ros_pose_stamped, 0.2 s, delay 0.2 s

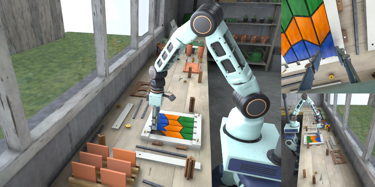R 416 -113 77, 0 1 -100, -1 100 1, 51. Base. Camera 246 835 708, 23 -87 -43, -96 -26 1
pose: {position: {x: 0.4162, y: -0.1133, z: 0.0775}, orientation: {x: 0.007, y: -1.000, z: -0.003, w: 0.001}}
gripper: {position: 0.0506}
base: {forward: 0.0000, left: 0.0000, turn_left: 0.000}

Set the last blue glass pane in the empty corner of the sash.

pose: {position: {x: 0.4155, y: -0.1135, z: 0.0678}, orientation: {x: 0.004, y: -1.000, z: -0.001, w: -0.001}}
gripper: {position: 0.0458}
base: {forward: 0.0000, left: -0.0001, turn_left: 0.000}
